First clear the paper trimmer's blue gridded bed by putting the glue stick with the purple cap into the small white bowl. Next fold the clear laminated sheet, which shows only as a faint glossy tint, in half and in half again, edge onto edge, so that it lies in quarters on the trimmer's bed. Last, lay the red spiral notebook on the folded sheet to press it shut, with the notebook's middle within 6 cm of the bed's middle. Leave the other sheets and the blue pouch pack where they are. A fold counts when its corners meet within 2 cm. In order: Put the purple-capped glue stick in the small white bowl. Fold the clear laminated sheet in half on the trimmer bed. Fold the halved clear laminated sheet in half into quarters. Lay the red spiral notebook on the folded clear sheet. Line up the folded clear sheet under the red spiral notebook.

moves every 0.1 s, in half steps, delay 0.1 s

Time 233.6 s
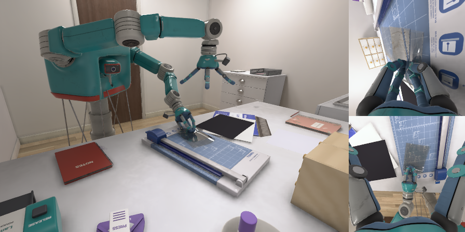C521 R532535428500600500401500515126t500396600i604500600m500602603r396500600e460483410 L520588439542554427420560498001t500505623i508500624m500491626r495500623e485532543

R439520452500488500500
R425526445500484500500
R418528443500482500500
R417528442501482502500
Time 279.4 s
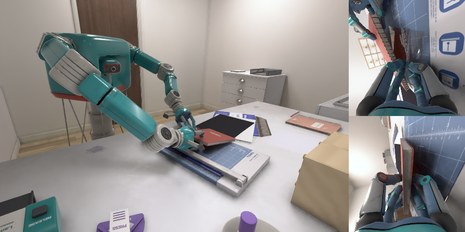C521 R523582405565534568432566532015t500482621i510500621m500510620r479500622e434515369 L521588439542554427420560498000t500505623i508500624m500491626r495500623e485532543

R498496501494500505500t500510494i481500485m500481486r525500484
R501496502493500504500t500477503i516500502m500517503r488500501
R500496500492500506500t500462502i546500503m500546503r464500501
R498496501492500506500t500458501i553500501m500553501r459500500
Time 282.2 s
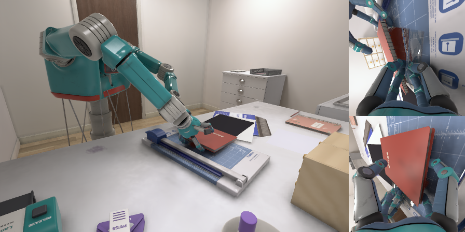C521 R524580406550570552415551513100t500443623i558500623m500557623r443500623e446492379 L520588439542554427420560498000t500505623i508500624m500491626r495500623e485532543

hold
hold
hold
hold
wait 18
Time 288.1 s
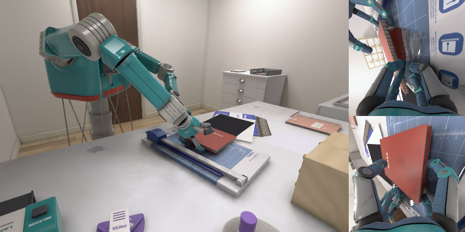C521 R523580405550569552415551514100t500443623i557500623m500557623r443500623e445492378 L520588439542554427420560498001t500505623i508500624m500491626r495500623e485532543

R489498491
R489492491
R489482491
R493470495
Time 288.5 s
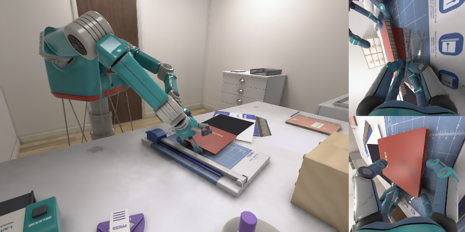C521 R521579403550569552415551514101t500443623i557500623m500557623r443500623e443490376 L520588439542554427420560498001t500505623i508500624m500491626r495500623e485532543

R496468498
R500478500
hold
hold
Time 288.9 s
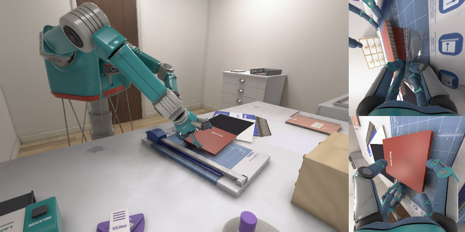C521 R521575403550570552415551513101t500443623i557500623m500557623r443500623e442487376 L520588439542554427420560498000t500505623i508500624m500491626r495500623e485532543

hold
hold
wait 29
R521496509501500502500
R544494515503500503500
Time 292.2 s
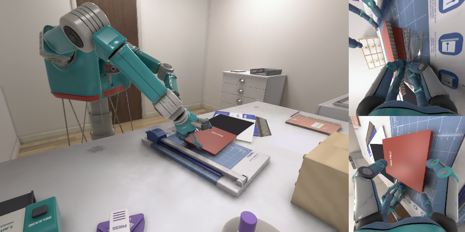C521 R521575403550570552415551514101t500443623i557500623m500557623r443500623e444487377 L520588439542554427420560498000t500505623i508500624m500491626r495500623e485532543

R558494522504500505500
R558496522504500505500
R543502516
R527508511
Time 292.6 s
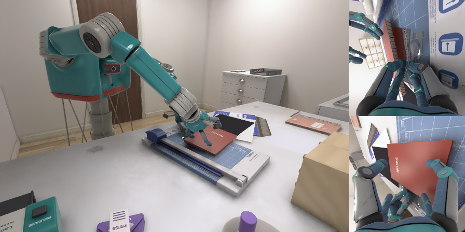C521 R534574408547570554413548514100t500443623i557500623m500557623r443500623e452493388 L520588439542554427420560498000t500505623i508500624m500491626r495500623e485532543

R511512504
R500512500
R495508497
R489504493501500502500
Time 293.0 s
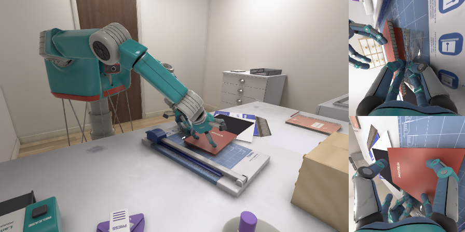C521 R536577408548570554413548515100t500443623i556500623m500556623r443500623e453496389 L520588439542554427420560498000t500505623i508500624m500491626r495500623e485532543

R485502492
R484502493i502500499
R484502493i503500499m500502499
R485500492i504500499
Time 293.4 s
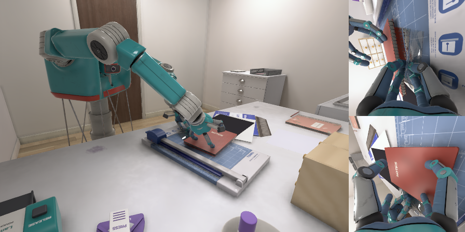C521 R533577407547570554413547515099t500443623i554500623m500555624r443500623e452495387 L520588439542554427420560498000t500505623i508500624m500491626r495500623e485532543

R487500490i505500499
R486500493
Ri506500500m500501500
hold
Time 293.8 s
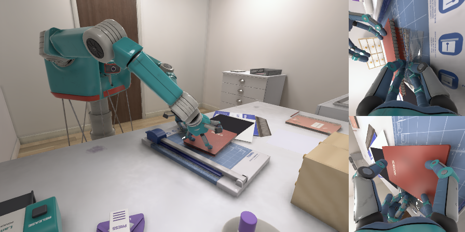C521 R531577405547570554413547515101t500443623i555500623m500557623r443500623e450494385 L520588439542554427420560498000t500505623i508500624m500491626r495500623e485532543

Ri506500500
Rm500499500
Ri507500499
hold
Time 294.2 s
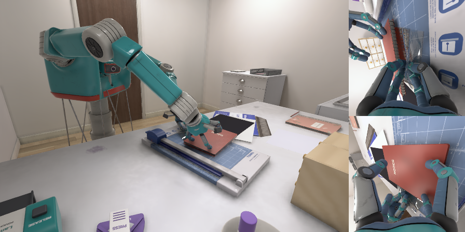C521 R531577405547570554413547515101t500443623i555500623m500557623r443500623e450494385 L520588439542554427420560498000t500505623i508500624m500491626r495500623e485532543

hold
hold
Ri508500499
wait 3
Ri509500499
hold
hold
Ri509500499
hold
Ri509500499
hold
R497502497
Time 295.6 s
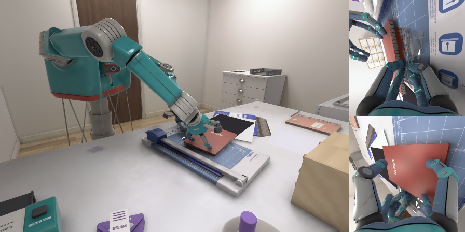C521 R531577405547570554413547515100t500443623i556500623m500557623r443500623e450493385 L520588439542554427420560498000t500505623i508500624m500491626r495500623e485532543

hold
hold
Ri509500498
hold
hold
hold
hold
hold
Ri509500499
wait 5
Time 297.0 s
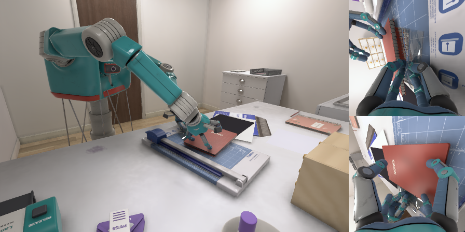C521 R531577405547570554413547515100t500443623i557500623m500557623r443500623e450493385 L520588439542554427420560498000t500505623i508500624m500491626r495500623e485532543

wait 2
L501498502i457500448m500546443r541500448
L501496502t500475477i464500463m500539459r534500463
Ri508500498 L501494502t500497493i488500488m500516484r510500488
L500494500t500517500i513500499m500487497r483500499
L500494500t500521501i519500500m500482498r478500501
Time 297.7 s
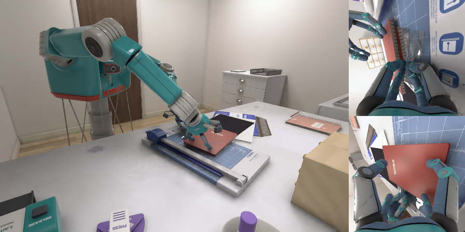C521 R531577405547570554413547515100t500443623i557500623m500557623r443500623e450493385 L521588439542554427420560498002t500506621i508500622m500491624r494500621e485531544

Ri508500499 L500492500t500522502i521500502m500480499r476500502
L500494503t500518501i519500501m500487501r478500502
L498498501t500515502i507500501m500495501r481500502
Rm500501501 L498498501i500500501m500500501r483500502
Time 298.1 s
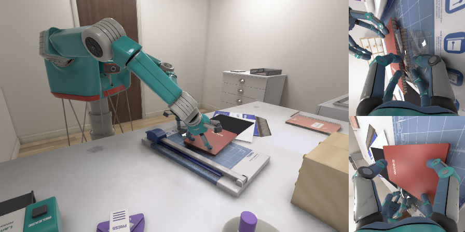C521 R531577405547570554413547515100t500443623i557500623m500556623r443500623e450493385 L521586439542554427420560497040t500526621i529500623m500473622r478500621e486530544

L500500503t500495499i486500496m500512496r507500498
Ri507500499 L500500503t500478491i468500484m500530484r530500485
L500500503t500466480i457500467m500541468r544500468
L500494500t500472482i466500473m500533473r538500471
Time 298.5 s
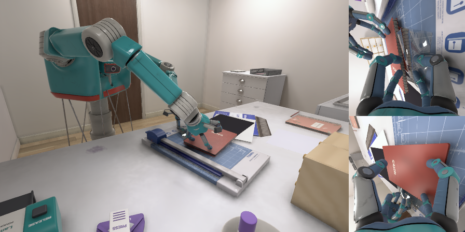C521 R531577405547570554413547515100t500443623i557500623m500557623r443500623e450493385 L520585439542554427420560498013t500516618i511500616m500490616r487500617e486530544

Lt500516508i521500510m500479510r482500509
L500492500t500521511i526500512m500474513r477500511
Ri506500500 Lt500524511i530500512m500469513r474500511
Lt500510504i522500506m500485505r479500506
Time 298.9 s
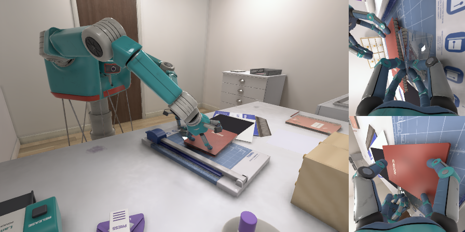C521 R531577405547570554413547515100t500443623i558500623m500556624r443500623e450493385 L521585439542554427420560497032t500524623i522500622m500478622r478500622e486529544

Ri505500500 Lt500502500i503500500m500499499r487500502
Rm500501499 Lt500499499i494500498m500506498r492500501
Lt500499499i491500498r494500500
Ri504500499m500502499 L500502503r496500500
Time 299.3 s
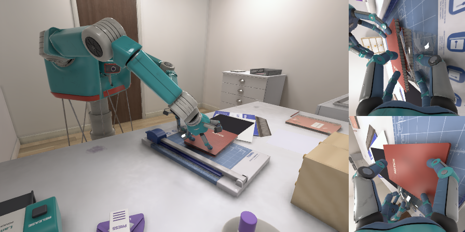C521 R531577405547570554413548515100t500443623i558500623m500556623r443500623e450493385 L521584439542554427420560497042t500528624i530500624m500472624r468500625e486529544

L495500512t500499500r497500500
L490500522t500499500r498500500
L485500526r500500499e500518531
L485498526r501500500e496526535
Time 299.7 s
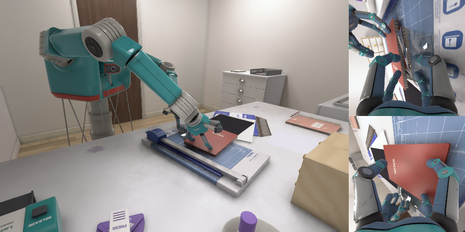C521 R531577405547570554413548515101t500443623i558500623m500557623r443500623e450493385 L519584442542554427420560497039t500526623i526500623m500474624r468500625e487531548

Ri504500500 L484496524r501500500e493530535
L487494524r502500500e491530533
Ri503500500m500501500 L487494524r504500499e489530530
L488496520r504500499e488528529
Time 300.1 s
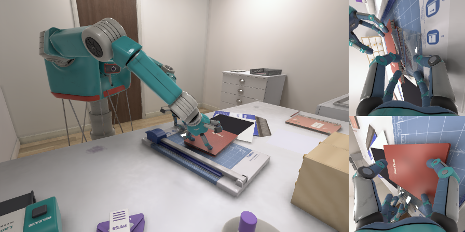C521 R531577405547570554413547515101t500443623i558500623m500557623r443500623e450493385 L516584447542554427420560497039t500526623i526500623m500474624r470500624e485537556

L492496512e493518516
hold
Lr501500500
hold
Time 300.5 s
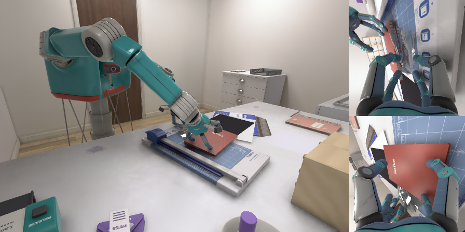C521 R531577405547570554413547515101t500443623i558500623m500557623r443500623e450493385 L515584450542554427420560497039t500526623i526500623m500474624r474500624e484539558

R497500503t500496500i507500499m500506500r496500500
R497484503t500488500i517500498m500516499r488500500 L498496501
R498466504500504500500t500485500i523500497m500522498r485500500 L498492501
R504464507499516498500i515500498m500521497 L498490501
R510472512499528498500i502500500m500511497e491470492 L498490501
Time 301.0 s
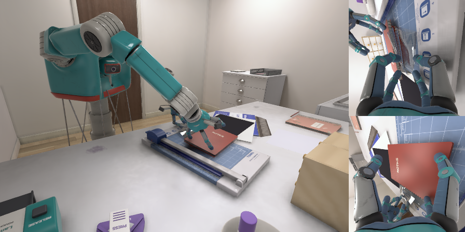C521 R532572406550570551414547519126t500429623i579500621m500577621r429500623e449488384 L514583450542554427420559497039t500526623i526500623m500474624r474500624e484539558

R514482514499534498500i495500502m500498501 L498490501
R516488513497538497500i495500502m500492503 L498488501
R514488514497538497500m500494501 L498488501
R514488514497536500500m500499499 L497488500
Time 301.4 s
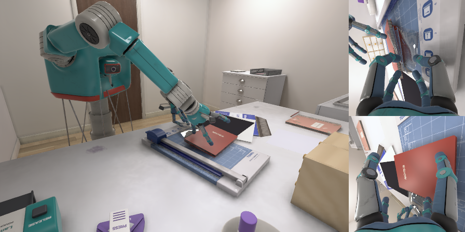C521 R536569408563570534423549541126t500427623i573500623m500572625r427500623e448484384 L515581450542554427420559497039t500526623i526500623m500474624r474500624e485538559

R517490514497536500500 L497488500
R519492516497538500500 L498490501
R519494516498538501500 L498490501
R520494514498536501500 L498490501
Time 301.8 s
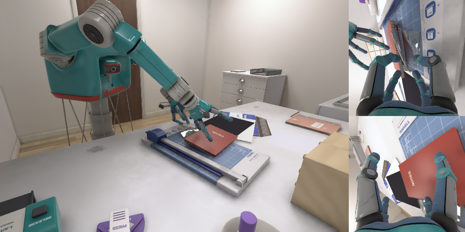C521 R540568411570570514438550561126t500427623i573500623m500573623r427500623e450484386 L514579450542554427420560497039t500526623i526500623m500474624r474500624e485537559

R523496515500538503500 L498490501
R524498513500538503500 L498488501
R524496516500536503500 L498488501
R523496515500536503500 L498490501
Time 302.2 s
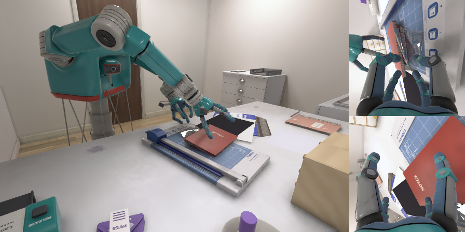C521 R545568414569572494456549576126t500427623i573500623m500573623r427500623e455485395 L514577450542554427420559497039t500526623i526500623m500474624r474500624e486536559

R519496513500532503500 L498490501
R515498511500524503500e518510540 L498490501
Re512506524
R501496502500504500500
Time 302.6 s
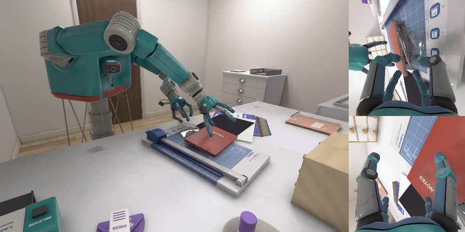C521 R549568416565573482469548582126t500427623i573500623m500573623r427500623e459487402 L515576450542554427420559497039t500526623i526500623m500474624r474500624e486535560

hold
hold
R500496500
L497496500
Re500500500 Le503506500
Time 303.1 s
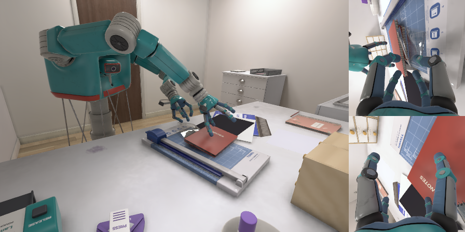C521 R549568415565573481470548583126t500427623i573500623m500573623r427500623e459487403 L514576450542554427420559497039t500526623i526500623m500474624r474500624e486535560

R498494501e499502498 Le507508502
Re497504497 L500496503e508510504
Re498504494 L498494501e508510504
Re498506494 Le510512502
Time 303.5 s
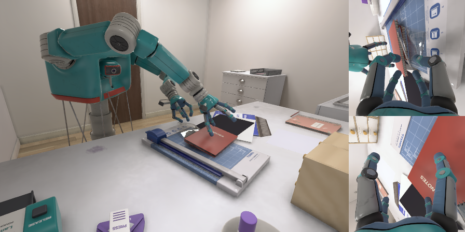C521 R549568415565573481470548583126t500427623i573500623m500573623r427500623e459488402 L514576450542554427420559497039t500526623i526500623m500474624r474500624e488537560

Re496508495 Le511514501
Re496510493 Le513516502
Re495510491 Le514516501
R497494500e494510492 Le514518501
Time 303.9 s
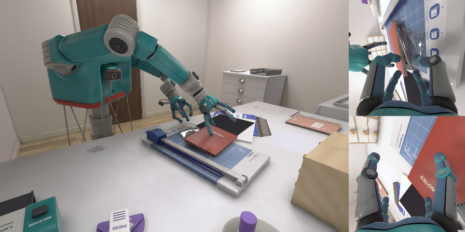C521 R549568415565573481470548583126t500427623i573500623m500573623r427500623e458490401 L514576450542554427420559497039t500526623i526500623m500474624r474500624e491541561

Re494512492 Le514518501
Re494514492 L498496501e514518501
Re495514494 Le514518501
Re495516494 Le513520500
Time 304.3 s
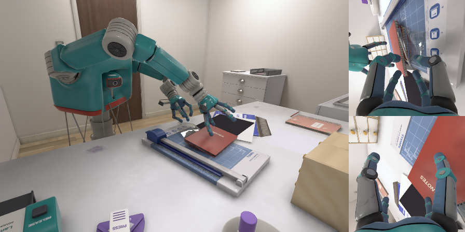C521 R549568415565573481470548583126t500427623i573500623m500573623r427500623e456493399 L514576450542554427420559497039t500526623i526500623m500474624r474500624e494545561

Re494518492 L498496501e513518500
Re494518492 Le513518500
Re495518494 Le513518497
Re495518494 L497498500e513520497
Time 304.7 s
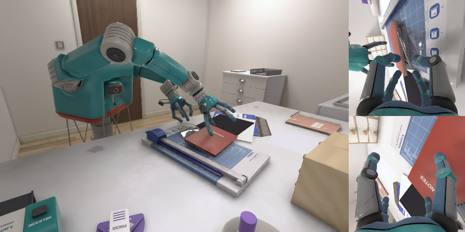C521 R549568415565573481470548583126t500427623i573500623m500573623r427500623e455497397 L514576450542554427420559497039t500526623i526500623m500474624r474500624e497549561

R498498501e496516495 Le512518498
Re496514495 Le509512498
Re499512496 Le506510498
Re500510497 L498500501e504510499
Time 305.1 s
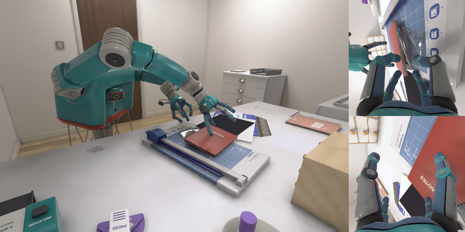C521 R549568415565573481470548583126t500427623i573500623m500573623r427500623e454500396 L514576450542554427420559497039t500526623i526500623m500474624r474500624e499552560

R499500498 L498500501e503506500
Le502504499
hold
R498498501
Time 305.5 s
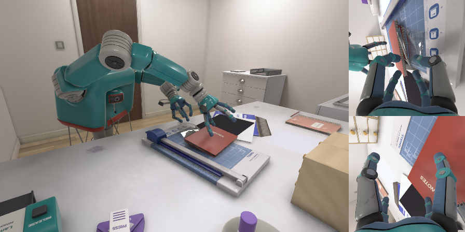C521 R549568415565573481470548583126t500427623i573500623m500573623r427500623e454501396 L514576450542554427420559497039t500526623i526500623m500474624r474500624e499553560

hold
hold
R503498500 L500498497
R518500500498498501500 L507498489500496500500t500506500i506500500m500494500r495500500
R535502502 L513498478503494500500
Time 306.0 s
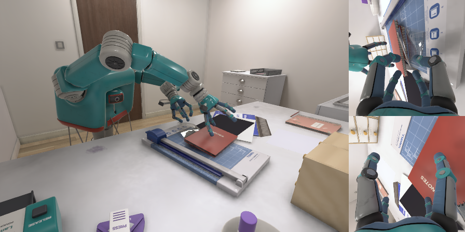C521 R551568415565574481469548582126t500427623i573500623m500573623r427500623e455502397 L515576449543554428420559496041t500527623i526500623m500473624r473500624e499552559

R548504501500500503500 L521498469503492500500
R555502500500500503500 L523496465501490502500
R558502501501498502500 L523498465501490502500
R558504501501498502500 L521502469503492500500
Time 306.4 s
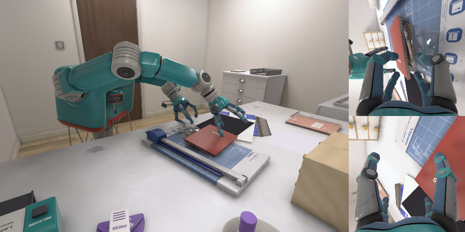C521 R563569415564575482468547582126t500427623i573500623m500573623r427500623e462511403 L520576442547556432419559492051t500532623i532500623m500468624r469500624e498551550

R555506500500500503500 L514508480r499500500
R550506500500500503500 L508514488500498500500
R534512500 L503518495500498500500
R519518497 L500518497r498500500
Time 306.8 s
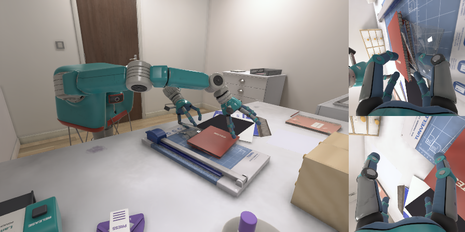C521 R573572416562577483466546582126t500427623i573500623m500573623r427500623e468526417 L523579439549556434420559491051t500533624i532500624m500468624r470500623e497552546

R510520497 L499516498t500499500
R504522499 L500516500t500498499r497500500
R500520500 L500516500r496500500
R497520497500500500500 L498518501r495500501
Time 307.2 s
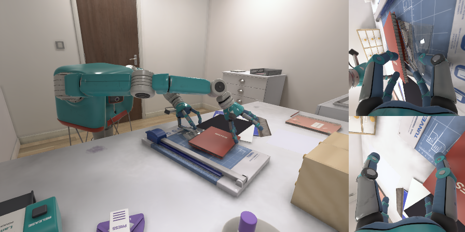C521 R575577416562576483466546582126t500427623i573500623m500573623r427500623e469531420 L523583439549556434420559491050t500532623i532500624m500468624r472500622e497554546

R499512498 L498514501r493500502
Lr492500502
Lr491500503
Ri501500499 Lr490500503
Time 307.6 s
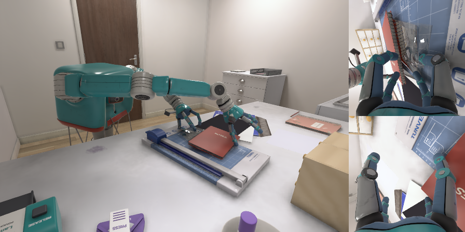C521 R575579415562576483466546582126t500427623i572500624m500573623r427500623e469533421 L523584439549556434420559491050t500531623i532500624m500468624r473500622e497555546

Ri502500499 L500504500r489500503
Lr488500503
L500498500t500501501
L498484501r487500503
Ri502500499 L495476507r487500503
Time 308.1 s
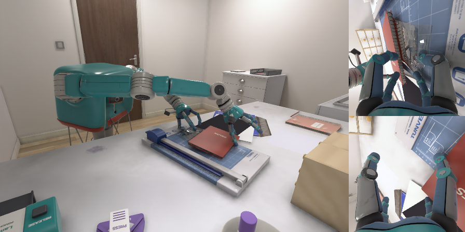C521 R575579415562576483466546582126t500427623i572500623m500573623r427500623e469533421 L523583439549556434420559491050t500531623i532500623m500468624r471500623e497554546

L489480515r487500502
L485490523
Ri499500500 L489504517r494500500
L492514509r499500500
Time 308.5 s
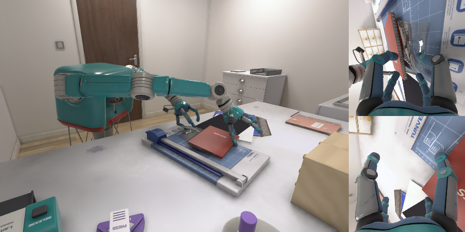C521 R575579415562576483466546582126t500427623i574500623m500573623r427500623e469533421 L521581443549557434420559491051t500532624i532500623m500468624r459500625e498554549

L495518504r507500499
L498514501r509500499
Lr508500499
L499502498r505500499
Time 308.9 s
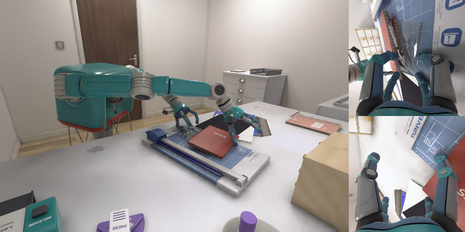C521 R575579415562576483466546582126t500427623i572500623m500573623r427500623e469533421 L520584443549557434420559491051t500532624i532500623m500468624r467500624e497556550

Lr503500499
hold
Lr499500500
R496498501 Lr499500500
R490498501500502500500 Lt500500499
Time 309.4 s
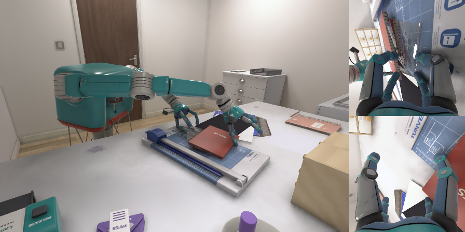C521 R575579415562576483466546582126t500427623i572500623m500573623r427500623e469532420 L520585443549557434420559491050t500531623i532500623m500468624r469500623e497556550

R486496499i501500500
R484496500500502500500i502500500
R483498501500504500500
R483498501
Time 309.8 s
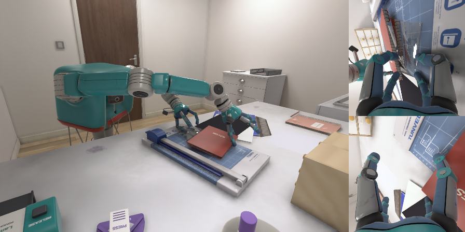C521 R572579415562576481468546582126t500427623i571500624m500573623r427500623e468527414 L520585443549557434420559491050t500531622i532500623m500468624r469500623e497556550

R484500500500504500500i503500499 Lt500501501
R484500500i504500498
R483500501500504500500i505500498
R484498500
